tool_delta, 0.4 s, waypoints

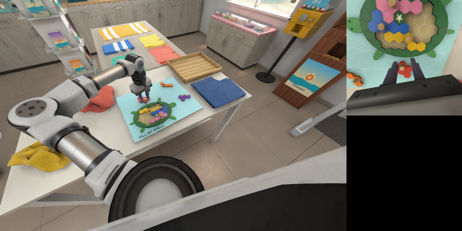R -170 498 493, 0 100 0, -67 0 -74, 34. Camera 577, 0 81 59, 100 0 0

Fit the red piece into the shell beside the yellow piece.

R469485510500500500500
